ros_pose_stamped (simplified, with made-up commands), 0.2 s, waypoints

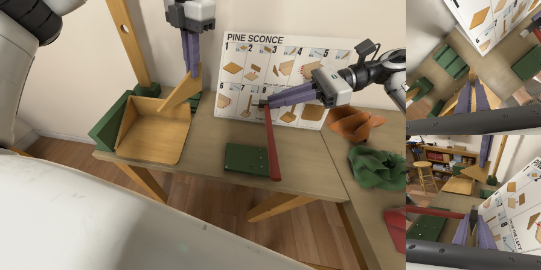R 558 -65 129, -16 85 -50, 98 19 0, 21. L 524 201 198, 1 0 -100, -43 -90 -1, 10. Base. Head 20 52. Camera 141 26 415, 58 21 -79, 34 -94 0
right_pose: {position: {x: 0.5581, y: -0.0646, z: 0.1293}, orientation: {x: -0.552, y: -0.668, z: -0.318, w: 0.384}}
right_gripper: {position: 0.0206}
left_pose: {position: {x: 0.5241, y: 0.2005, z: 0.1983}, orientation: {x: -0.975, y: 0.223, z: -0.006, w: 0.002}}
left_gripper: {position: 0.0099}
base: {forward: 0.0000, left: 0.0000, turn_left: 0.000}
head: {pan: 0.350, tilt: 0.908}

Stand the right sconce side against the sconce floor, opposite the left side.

right_pose: {position: {x: 0.5578, y: -0.0648, z: 0.1298}, orientation: {x: -0.553, y: -0.666, z: -0.316, w: 0.387}}
right_gripper: {position: 0.0000}
left_pose: {position: {x: 0.4977, y: 0.1887, z: 0.1913}, orientation: {x: -0.999, y: 0.050, z: -0.001, w: 0.001}}
left_gripper: {position: 0.0005}
base: {forward: -0.0002, left: 0.0000, turn_left: 0.000}
head: {pan: 0.348, tilt: 0.908}
